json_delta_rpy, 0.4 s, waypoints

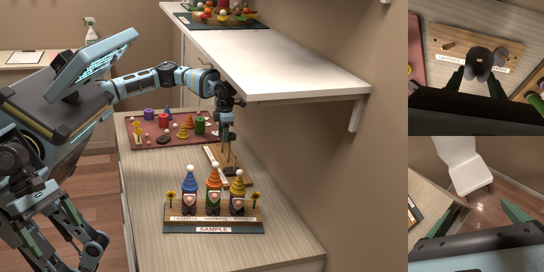R 367 -471 267, 55 -14 -82, -25 -97 0, 110. L 599 350 151, 1 1 -100, 48 -88 0, 51. Base. Camera 840 -1062 920, -20 86 -48, 97 25 5

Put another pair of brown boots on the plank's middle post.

{"right": {"position": {"x": -0.1, "y": 0.1, "z": -0.1}}, "left": {"position": {"x": 0.1, "y": -0.1, "z": -65.0}, "grip": 0.38}, "base": {"forward": -0.1, "left": 0.1, "turn_left": 0.0}}
